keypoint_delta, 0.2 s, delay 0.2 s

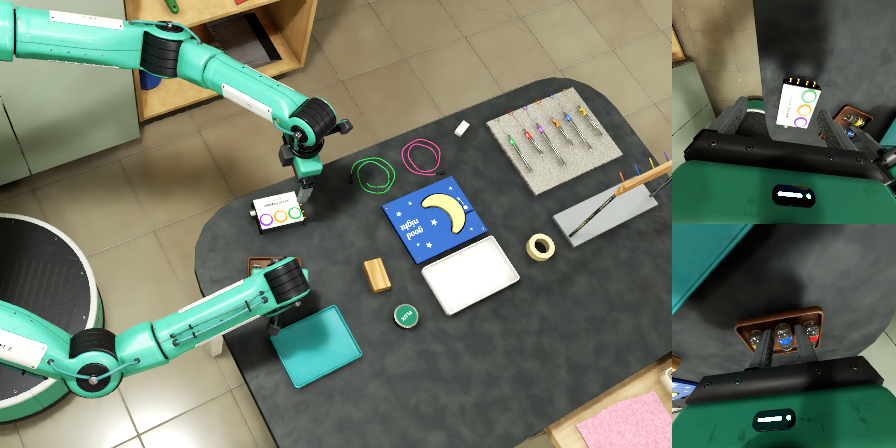R 120 1467 571, -3 93 36, -100 -1 -7, 30. L 148 1376 779, -4 100 -1, 32 0 -95, 100. Camera 2340, 15 89 43, 99 -17 0

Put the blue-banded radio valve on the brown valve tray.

R500493500504501500495501500 L500500500500500500500500500
